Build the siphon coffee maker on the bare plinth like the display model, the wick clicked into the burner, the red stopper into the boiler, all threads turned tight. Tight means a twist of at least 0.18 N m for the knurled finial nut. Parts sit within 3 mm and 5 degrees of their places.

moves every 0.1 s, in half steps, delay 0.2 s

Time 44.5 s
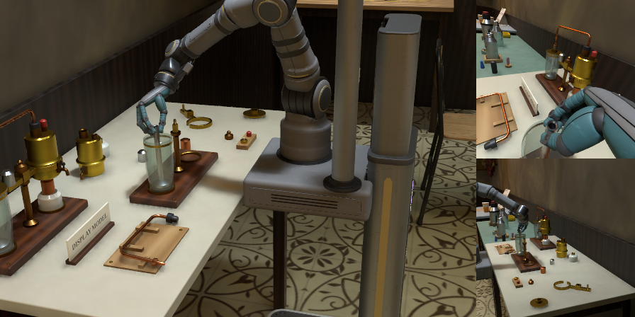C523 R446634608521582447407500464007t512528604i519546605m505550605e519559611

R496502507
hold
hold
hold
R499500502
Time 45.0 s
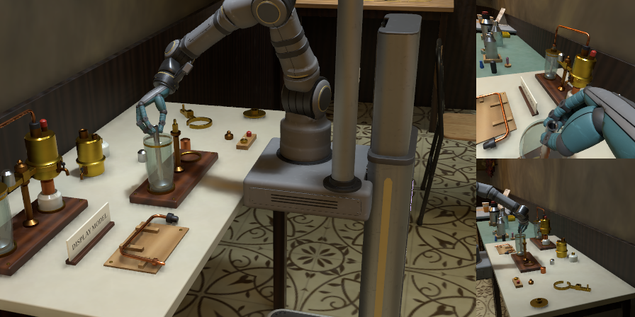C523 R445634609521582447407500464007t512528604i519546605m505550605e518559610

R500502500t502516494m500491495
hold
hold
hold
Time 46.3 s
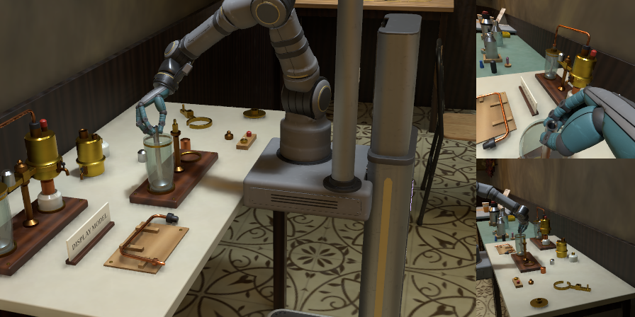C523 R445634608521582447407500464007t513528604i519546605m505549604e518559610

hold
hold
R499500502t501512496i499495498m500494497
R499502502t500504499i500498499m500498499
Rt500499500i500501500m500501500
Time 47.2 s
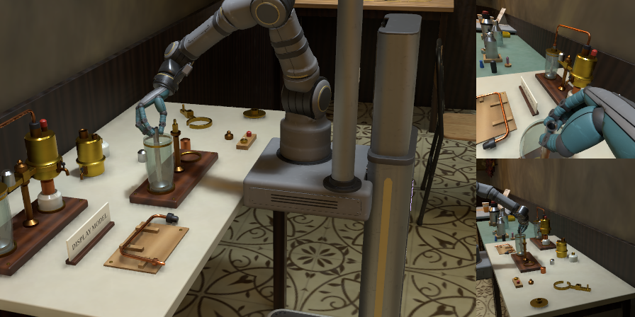C523 R445635608521582447407500464011t513526604i520548605m506551605e517560610

R495470515t500489500i500514500m500511500
R495464524502506501500t500485500i500518500m500516500
R497466534502514501500t500486500i500517500m500514500
R503476557504526502500
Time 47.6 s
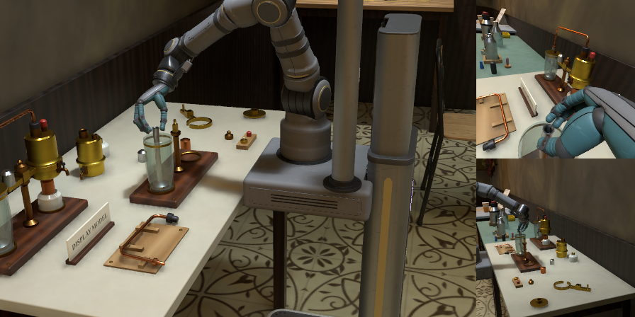C523 R445632609520582447407500464026t513519604i520557605m506559605e518559611

R509484585506536501500m500504500
R517492614506544501500
R526498633509548500500e523494507
R532504643507550499500e508498497
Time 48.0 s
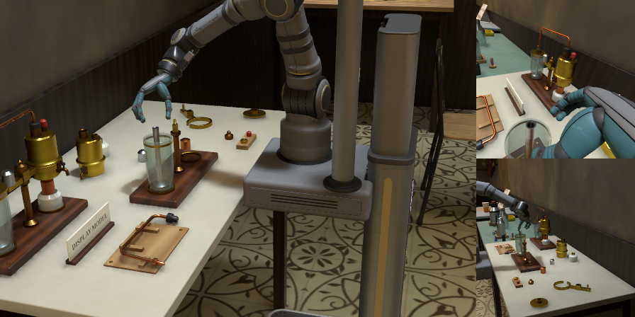C523 R445628618512584447403500477050t513508604i520571605m506570605e523557614

R535506647509550500500e499500497
R538508648509550500500e497500510
R543512648509548500500e500498522
R545514647508548497500e505496536
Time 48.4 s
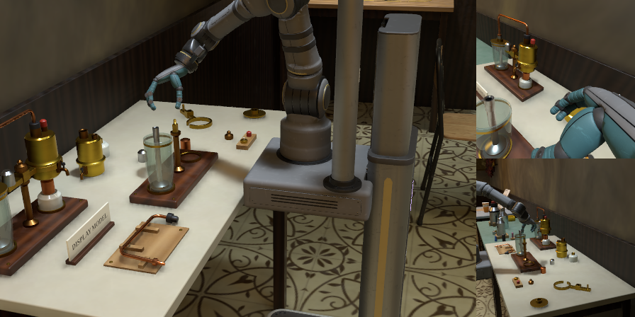C523 R450629643496586450400500508051t513508604i520571605m506570605e526556616

R549516645508546497500e511494546
R551516641508546497500
R553516640508546497500
R556518639508548497500
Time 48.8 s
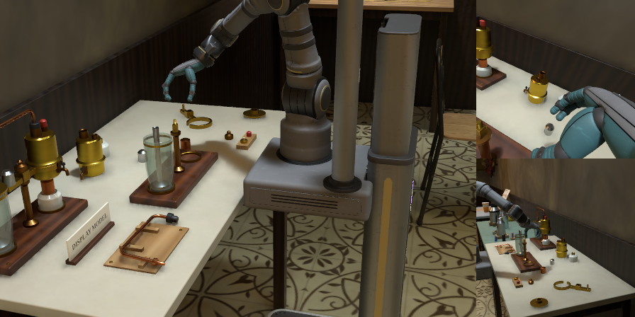C523 R456631664486588455405500530051t513508604i520571605m506570605e527555621

R560520639507548495500
R563522638507548495500
R565524635507548495500
R568526634507548495500
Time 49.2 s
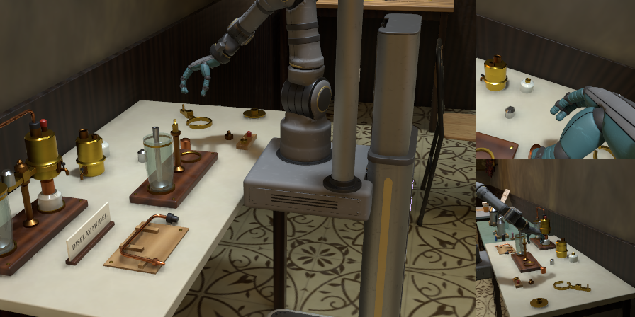C523 R466634689476590464417500556051t513508604i520571605m506570605e536555635

R569528630507548495500
R572530629506548492500
R576532627506550492500
R577534623506550492500
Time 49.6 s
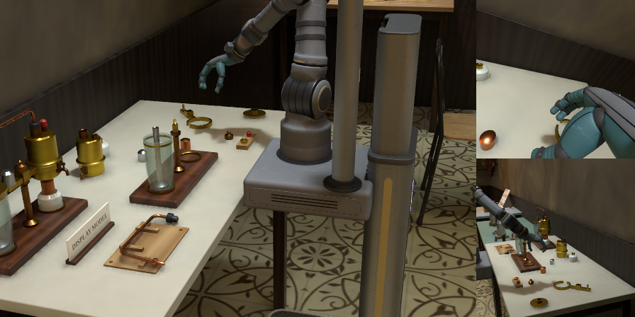C523 R477638710470592474435500576051t513508604i520571605m506570605e544557646

R581536620506550492500
R583538617504552491500
R585542613504552491500
R584544609504552491500
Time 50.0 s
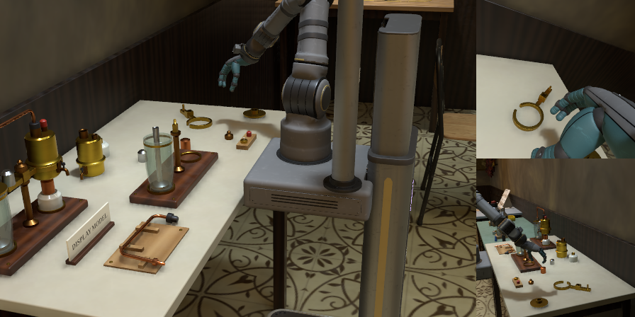C523 R488643727468593483454500589051t513508604i520571605m506571605e546560652

R584548602504552491500
R581554594503552490500
R575560582503552490500
R561562566502548492500
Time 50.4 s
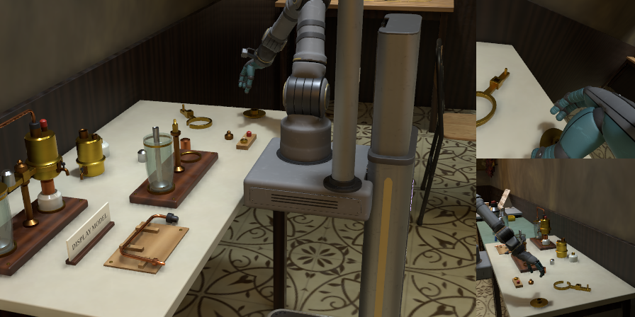C523 R503652747469595495485500599051t513508604i520571605m506571605e543565661

R547560550502542492500
R527550531501532494500
R514540516500522496500
R504524506
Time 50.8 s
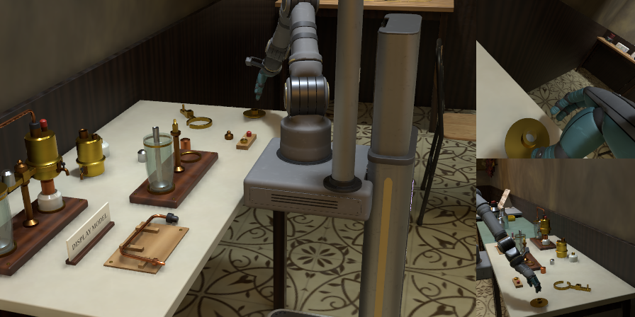C523 R512661756472596502507500600051t513508604i520571605m506571605e538568667

R500514500501506498500
hold
hold
hold
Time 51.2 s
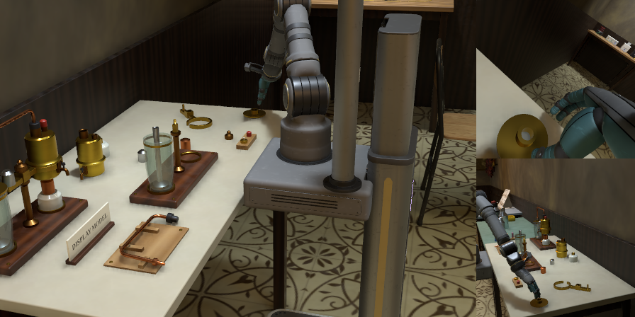C523 R513665757474597504514500599051t513508604i520571605m506571605e533571669

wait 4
R498498499
hold
hold
hold
R492512498
R485526499
R479538498
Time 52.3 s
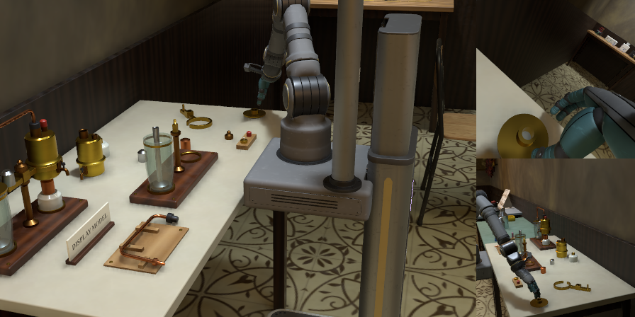C523 R513665757474597504515500599051t513508604i520571605m506571605e532571669

R476544499498502499500
R478540500
R479534501
R487520503
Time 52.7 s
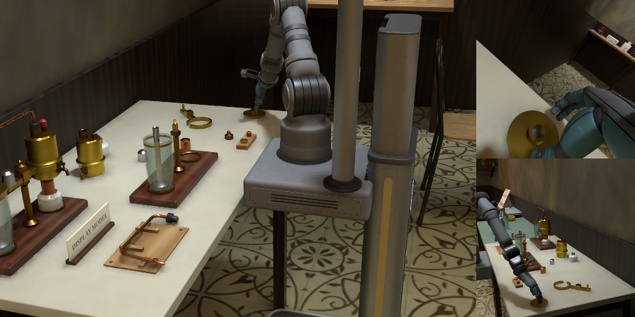C523 R510670757474597504515500599051t513508604i520571605m506571605e531573671

hold
hold
R498502499m500501501
hold
Rm499502501
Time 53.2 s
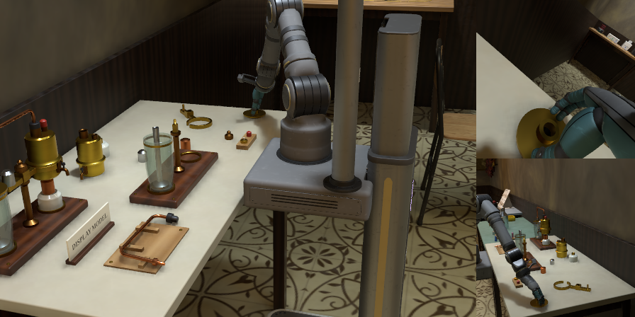C523 R508674757475597504515500599051t513507604i520571605m506570605e528575673

Rt500507500i500494500m500495500
Rt500513500i500489500m500489500
Ri500488500m500488500
Rt500511500i500488500m500488500
Rt500501500i500497500m500498500
Rt500504499i500498499m500498499
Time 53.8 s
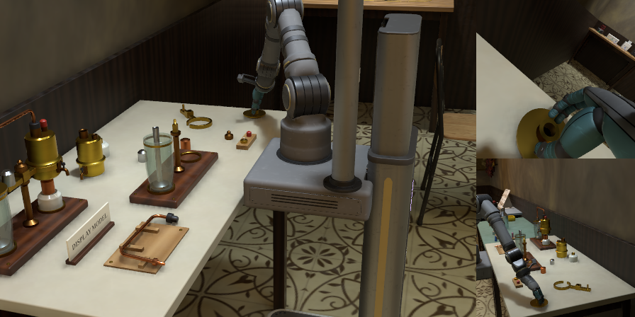C523 R508674757475597504515500599033t513517604i520562605m506562605e528575673

Rt501510498i500496499m499496499
Rt502517495i499492498m499493498
R500494500500498500500t501512497i499494499m499494499
R497480501t501513496i499493498
R488460496500492500500t501508498i499496499m500496499
